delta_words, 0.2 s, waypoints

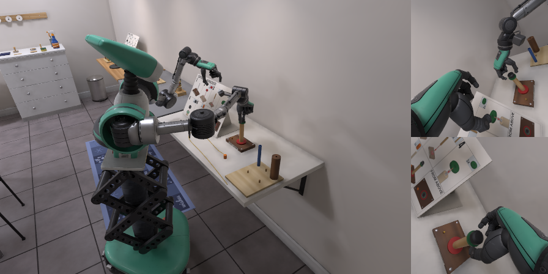R 171 670 1285, 0 100 0, 39 0 92, 30, tips 14 16 124, 15 77 125, 6 44 74, -10 40 66, -21 39 59. L 24 509 1425, 31 95 -5, -89 31 32, 43, tips 15 -7 120, 15 -87 121, 6 -43 75, -10 -40 66, -21 -39 60. Base. Camera 840, -2 52 86, 100 4 0

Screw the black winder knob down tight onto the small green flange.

R right 1 down 1 near 2 tipaway 0 close 5t501505500i500496500m500500500r500500500l500500500 L right 0 open 1t500500500i500499500m500500500r500501500l500500500 B500500500
